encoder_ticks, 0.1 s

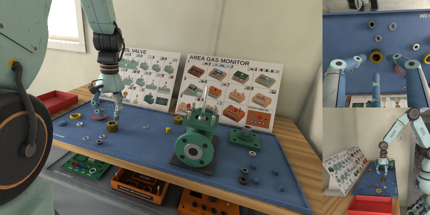R joints -17 16 118 -3 38 -41, 386 120 941, -1 0 -100, 50 87 0, 54, tips 0 -35 146, 30 18 146, -30 17 147. Torso joints 270. Base. Camera -106 -242 1238, 86 30 -41, 36 -93 6
1860,2234,3387,2012,2486,1577,54,0,-35,146,30,18,146,-30,17,147,270,0,0,2048

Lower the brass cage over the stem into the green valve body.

1861,2256,3391,2011,2459,1576,54,0,-35,147,31,18,147,-30,18,147,270,0,0,2048
